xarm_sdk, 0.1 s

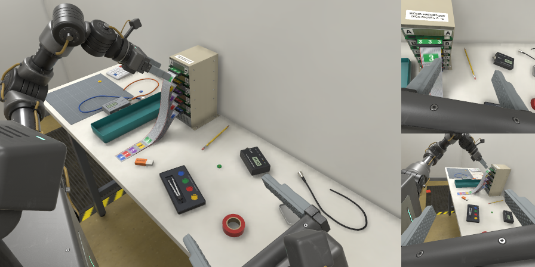R 314 -61 435, 5 98 -20, 94 2 35, 110. L 477 569 296, 78 -8 -62, -6 -100 6, 80. Base. Camera 175 -240 748, 36 68 -64, 88 -48 -1
right.set_servo_cartesian([313.8, -61.1, 434.8, 119.3, -66.2, 149.8])
right.set_gripper_position(850)
left.set_servo_cartesian([476.9, 569.2, 296.4, 174.8, -51.2, 0.8])
left.set_gripper_position(618)
base.move(0.0, 0.0, 0.0)

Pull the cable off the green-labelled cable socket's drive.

right.set_servo_cartesian([313.6, -61.3, 434.8, 119.3, -66.2, 149.9])
left.set_servo_cartesian([479.6, 583.6, 294.5, 176.0, -47.8, 4.1])
